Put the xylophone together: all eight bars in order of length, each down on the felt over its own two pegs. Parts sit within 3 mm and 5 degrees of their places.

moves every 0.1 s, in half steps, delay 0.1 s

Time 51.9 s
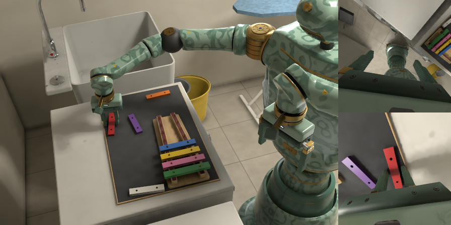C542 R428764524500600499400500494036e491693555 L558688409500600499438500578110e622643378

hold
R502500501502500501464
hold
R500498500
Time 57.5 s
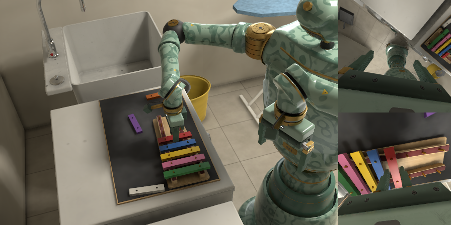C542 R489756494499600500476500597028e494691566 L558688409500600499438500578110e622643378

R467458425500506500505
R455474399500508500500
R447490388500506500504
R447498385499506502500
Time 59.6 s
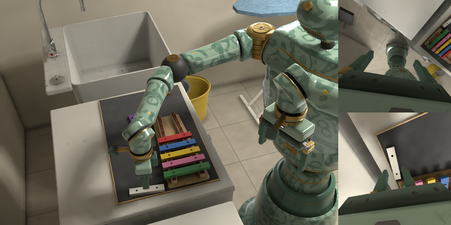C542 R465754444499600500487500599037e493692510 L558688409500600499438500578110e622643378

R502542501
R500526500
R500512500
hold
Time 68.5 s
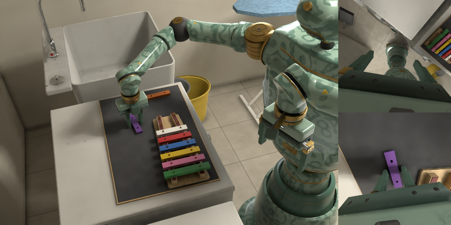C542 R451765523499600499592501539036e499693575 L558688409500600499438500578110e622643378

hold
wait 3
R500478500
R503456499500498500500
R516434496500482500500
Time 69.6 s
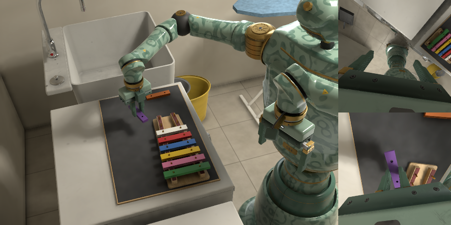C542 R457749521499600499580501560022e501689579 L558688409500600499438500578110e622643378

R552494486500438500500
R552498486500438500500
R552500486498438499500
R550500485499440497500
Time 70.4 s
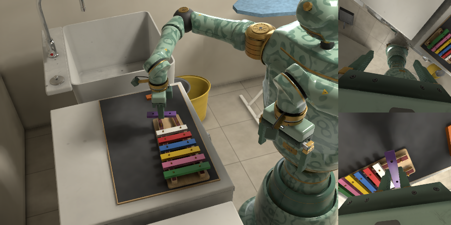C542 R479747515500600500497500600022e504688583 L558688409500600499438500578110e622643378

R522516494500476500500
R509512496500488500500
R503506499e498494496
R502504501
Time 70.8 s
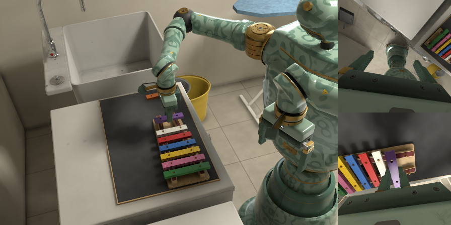C542 R484750513500600499476501597022e504689583 L558688409500600499438500578110e622643378

hold
hold
hold
R500500500
R502504501
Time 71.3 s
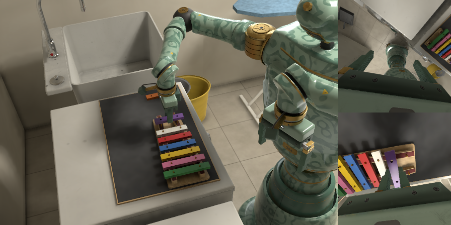C542 R485751513500600499476501597022e504688582 L558688409500600499438500578110e622643378

R502508501
R502510501
R500510500
R500510500
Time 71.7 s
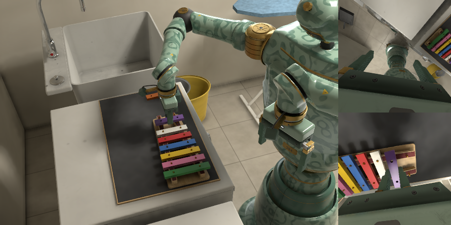C542 R485753513500600499476501597022e504688582 L558688409500600499438500578110e622643378

R502510501
R502510501
R500510500
R500510500
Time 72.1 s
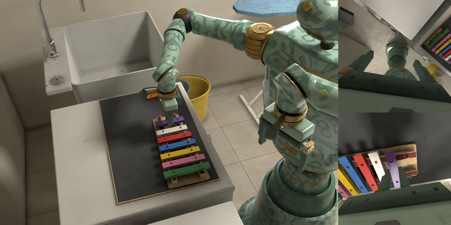C542 R485756513500600499476501597022e503689582 L558688409500600499438500578110e622643378

R500508500
R502504501
R502502501
hold
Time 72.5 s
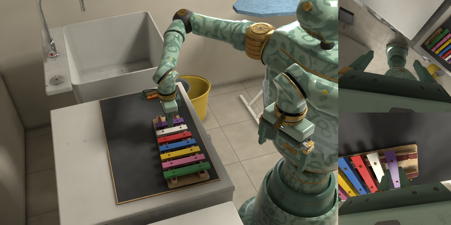C542 R485757513500600499476501597022e503689582 L558688409500600499438500578110e622643378

hold
R500498500500500500510
R500498500500500500506
hold
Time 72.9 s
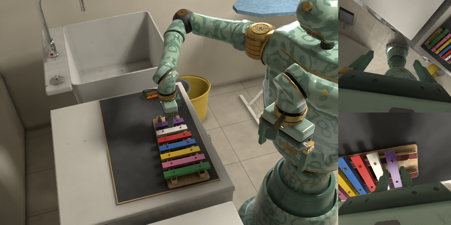C542 R485757513500600499476501597032e503689582 L558688409500600499438500578110e622643378

hold
hold
hold
R500482500
R499462506
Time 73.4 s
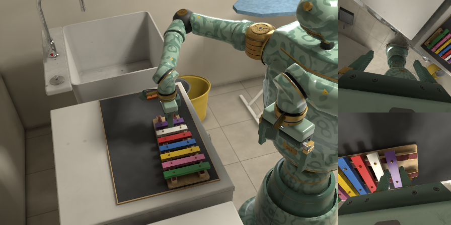C542 R485757513500600499476501597028e503689582 L558688409500600499438500578110e622643378

R493454540500498500500
R483458576500498500505
R478474601500498500500
R473490614502496501507
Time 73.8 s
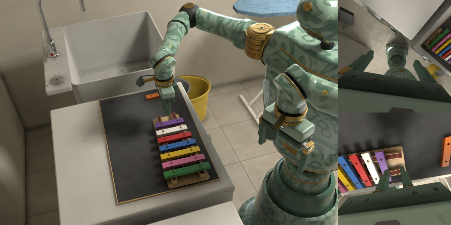C542 R482748524500600499475501597033e509687589 L558688409500600499438500578110e622643378

R473498618502496501500
R473500618500496500500
R473504614e558498539
R474506603501498503500e548502528
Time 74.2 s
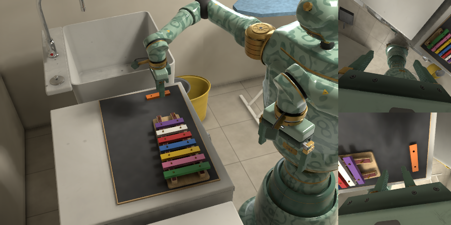C542 R476747551500600499472501596037e524685602 L558688409500600499438500578110e622643378

R483514573501498503500
R491520543
R496516519
R500508504
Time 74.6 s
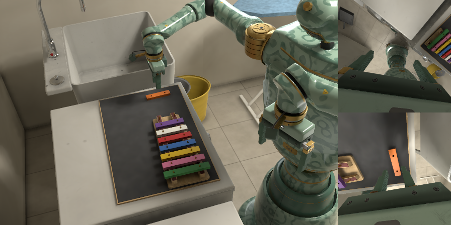C542 R473751565499600499471501596037e532685606 L558688409500600499438500578110e622643378

R500502500
hold
hold
R501514498
R500528500
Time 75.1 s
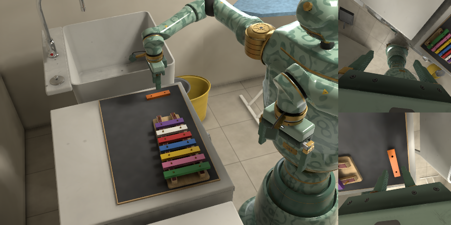C542 R472752565499600499471500596037e532685606 L558688409500600499438500578110e622643378

R500542500
R502552501
R502542501500498500500
R500526500
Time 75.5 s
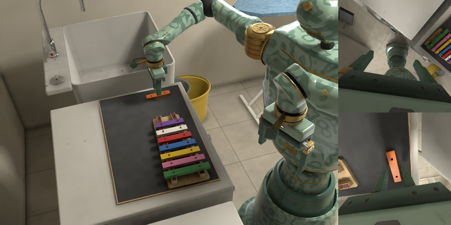C542 R472759565499600499471500596037e530686605 L558688409500600499438500578110e622643378

R500512500500500500500
hold
hold
R502498501500500500463
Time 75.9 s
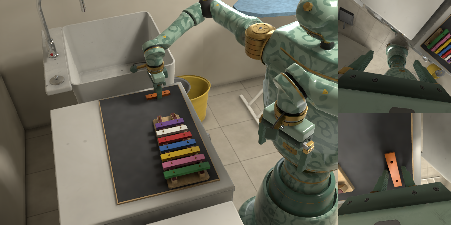C542 R472764565499600499470500595037e529686605 L558688409500600499438500578110e622643378

hold
hold
hold
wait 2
R501482498
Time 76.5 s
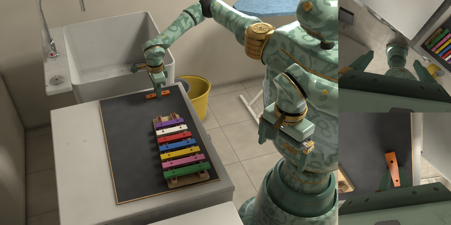C542 R472764565499600499470500595022e529686605 L558688409500600499438500578110e622643378

R502462497
R504436486e509500505
R509420468500502500500e503502502
R515434435
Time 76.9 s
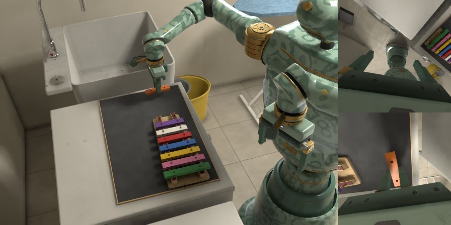C542 R473754563499600499471500596022e530686605 L558688409500600499438500578110e622643378

R523462405501504498500
R526484388501504498500
R527496386500504500500
R526502392
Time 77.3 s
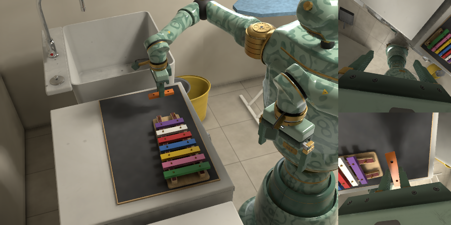C542 R477746545499600500473500596022e523685601 L558688409500600499438500578110e622643378

R523508405498504499500
R517516431
R511520462
R505514487
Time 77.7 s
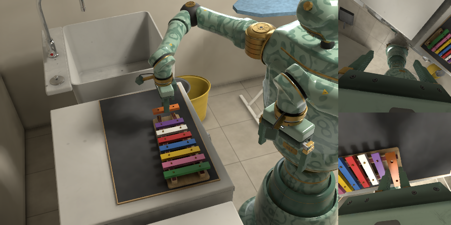C542 R482749523499600500475500597022e510686590 L558688409500600499438500578110e622643378

R501508498
R500504500
hold
hold
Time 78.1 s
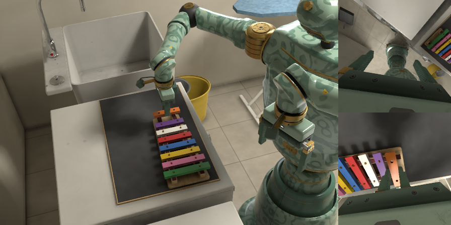C542 R482751522500600499476500597022e509687589 L558688409500600499438500578110e622643378

hold
R502500501
R500504500499502502500
R499506502
R499508502
R502510501
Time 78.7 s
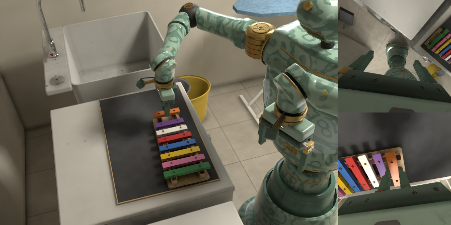C542 R482752523499600499476501597022e509687589 L558688409500600499438500578110e622643378

R503510499
R500510500
R500510500
R500510500
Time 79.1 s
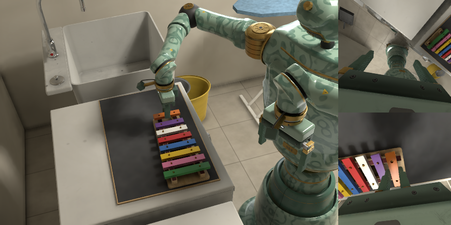C542 R482754523499600499476501597022e509687589 L558688409500600499438500578110e622643378

R500510500
R502506501
R502504501
hold
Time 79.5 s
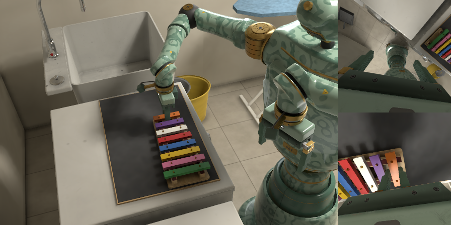C542 R482756523499600499476501597022e509688589 L558688409500600499438500578110e622643378

hold
R500500500500500500510
R500500500500500500506
hold
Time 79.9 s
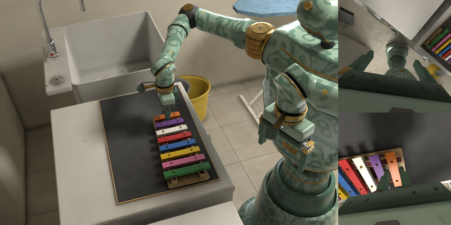C542 R482757523499600499476501597032e509688589 L558688409500600499438500578110e622643378

hold
hold
hold
R502486501
R502470501500500500507
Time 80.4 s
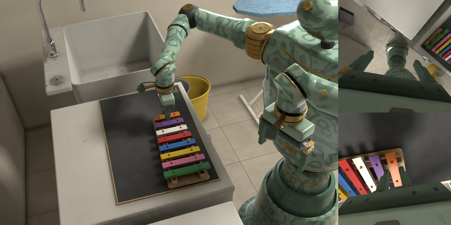C542 R482757523499600499476501597028e509688589 L558688409500600499438500578110e622643378

R503448499
R505428499500500500517
R515418497
R527416497502500501514
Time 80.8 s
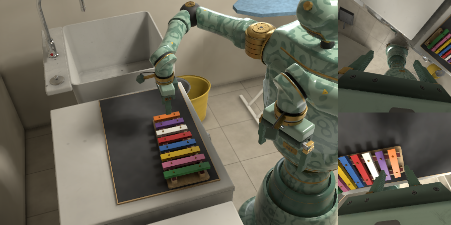C542 R483746522499600499476501597051e510686590 L558688409500600499438500578110e622643378

R540426495
R548440493501500498505
R541458494
R528478496
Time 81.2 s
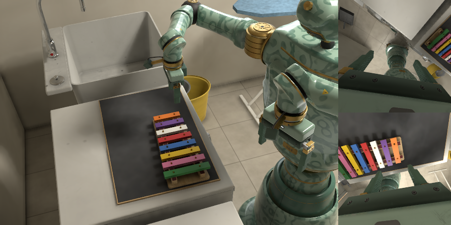C542 R492729521498600499476500597070e511684591 L558688409500600499438500578110e622643378

R515490497
hold
hold
hold
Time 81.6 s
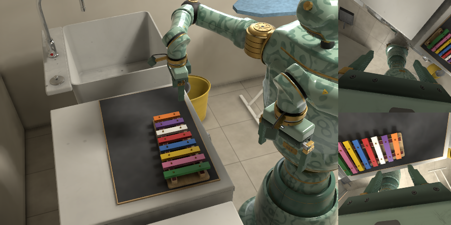C542 R494727521499600500476500597070e510684590 L558688409500600499438500578110e622643378

hold
hold
hold
hold
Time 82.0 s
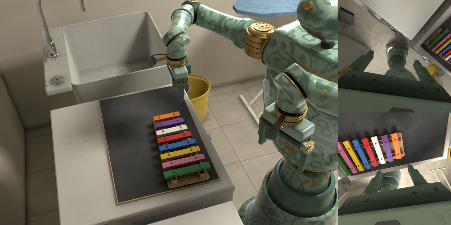C542 R494727521499600500476500597070e510684590 L558688409500600499438500578110e622643378

hold
hold
hold
hold
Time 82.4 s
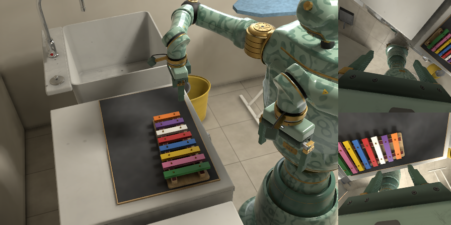C542 R494727521499600500476500597070e510684590 L558688409500600499438500578110e622643378

done
